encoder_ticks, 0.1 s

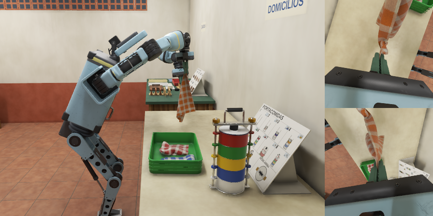R joints 152 9 -107 61 114 -105 -39, 566 -110 392, 6 -22 -97, 100 -6 8, 2. L joints 146 23 -114 85 128 -59 -37, 572 44 277, 13 -41 -90, -99 -8 -11, 2. Torso joints 413. Base. Camera 264 -1730 580, 9 96 -25, 100 -9 0
3775,2152,828,2743,3349,850,1600,2,3709,2315,746,3013,3504,1382,1629,2,413,0,0,2048

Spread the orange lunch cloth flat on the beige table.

3783,2143,838,2742,3366,822,1616,0,3692,2344,759,3059,3507,1422,1644,0,413,0,0,2048
